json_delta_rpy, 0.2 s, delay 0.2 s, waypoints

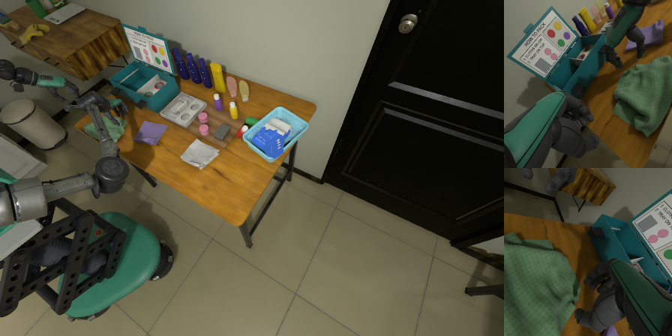R 560 70 765, -1 0 -100, 78 63 -1, 43, tips 15 18 124, 21 76 126, 4 75 125, -13 76 121, -28 77 109. L 519 286 832, 0 1 -100, -86 51 0, 23, tips 15 -28 125, 21 -66 126, 4 -65 126, -12 -67 121, -27 -69 109. Base. Camera 230 -888 1528, 42 30 -86, 48 -87 -7

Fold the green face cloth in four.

{"right": {"position": {"x": -1.6, "y": 16.0, "z": -15.1}, "rotation": {"roll": -0.1, "pitch": 0.1, "yaw": 9.9}, "grip": 0.45, "thumb": {"thumb_x": 0.3, "thumb_y": 0.3, "thumb_z": 0.0}, "index": {"index_x": 0.0, "index_y": 0.5, "index_z": 0.1}, "middle": {"middle_x": 0.0, "middle_y": 0.5, "middle_z": -0.1}, "ring": {"ring_x": 0.0, "ring_y": 0.6, "ring_z": 0.1}, "little": {"little_x": 0.1, "little_y": 0.1, "little_z": 0.0}}, "left": {"position": {"x": -0.2, "y": -0.6, "z": 0.4}, "grip": 0.22, "thumb": {"thumb_x": 0.2, "thumb_y": 0.2, "thumb_z": 0.2}, "index": {"index_x": 0.0, "index_y": 0.1, "index_z": 0.0}, "middle": {"middle_x": 0.0, "middle_y": -0.1, "middle_z": 0.0}, "ring": {"ring_x": 0.0, "ring_y": 0.1, "ring_z": 0.0}, "little": {"little_x": 0.1, "little_y": -0.2, "little_z": 0.0}}, "base": {"forward": 0.0, "left": -0.4, "turn_left": 0.0}}
